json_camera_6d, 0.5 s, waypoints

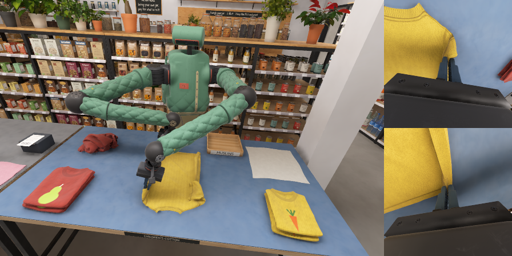R -174 124 1126, -31 82 48, -95 -31 -8, 4. L -207 270 835, -29 83 48, -95 -29 -9, 5. Base. Camera 711, 5 -87 -49
{"right": {"position": [-0.174, 0.124, 1.126], "rotation": [-0.086, 0.480, -0.873, -0.946, -0.315, -0.080], "gripper": 0.004}, "left": {"position": [-0.207, 0.270, 0.835], "rotation": [-0.062, 0.483, -0.874, -0.954, -0.285, -0.089], "gripper": 0.005}, "base": [0.000, 0.000, 0.000]}

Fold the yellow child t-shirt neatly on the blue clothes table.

{"right": {"position": [-0.137, 0.127, 1.126], "rotation": [-0.070, 0.483, -0.873, -0.823, -0.522, -0.223], "gripper": 0.006}, "left": {"position": [-0.154, 0.270, 0.832], "rotation": [-0.063, 0.487, -0.871, -0.864, -0.463, -0.196], "gripper": 0.000}, "base": [0.000, 0.000, 0.000]}
